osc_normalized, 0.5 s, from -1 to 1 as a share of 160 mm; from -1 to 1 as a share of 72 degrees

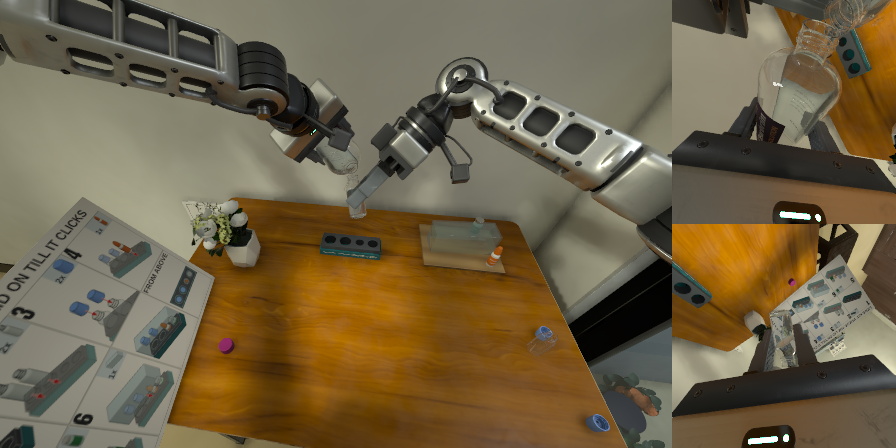R 466 -8 289, -26 65 -72, -91 9 41, 26. L 576 35 320, 62 -36 -70, -33 69 -65, 60. Base. Camera 121 5 568, 71 4 -70, 6 -100 0

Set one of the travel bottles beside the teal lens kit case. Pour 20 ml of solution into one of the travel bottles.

[-0.017, 0.094, -0.417, 0.067, -0.205, -0.113, 1.00, 0.172, 0.080, -0.038, -0.071, 0.155, 0.001, 0.09, 0.000, 0.000, 0.000]
